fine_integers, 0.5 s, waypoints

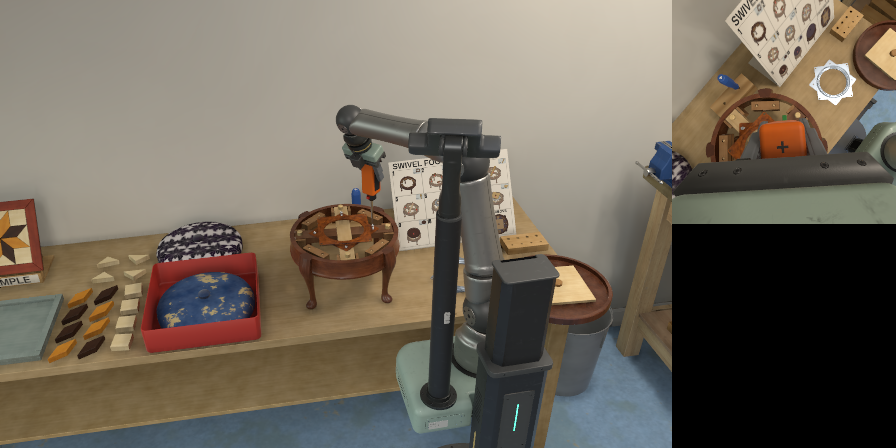R 482 193 375, 28 -32 -91, -74 -68 1, 42. Base. Camera -1094 515 1224, 84 -11 -53, -16 -99 -5
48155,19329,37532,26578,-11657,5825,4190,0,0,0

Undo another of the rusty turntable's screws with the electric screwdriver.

47761,19721,38772,26612,-11696,5812,3185,2,-4,-1
